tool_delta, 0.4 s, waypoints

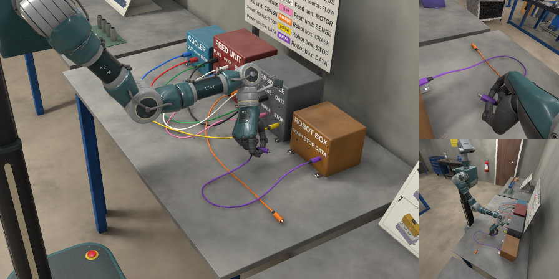R 148 949 1313, 41 91 -9, -44 11 -89, 0, tips 17 36 105, 18 58 108, 7 44 62, -10 42 56, -22 42 51. Base. Camera 989, 0 57 82, 100 0 0

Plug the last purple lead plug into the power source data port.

R491469464524491463500t502510494i503488493m500502499r500503499l500501500 B500500500
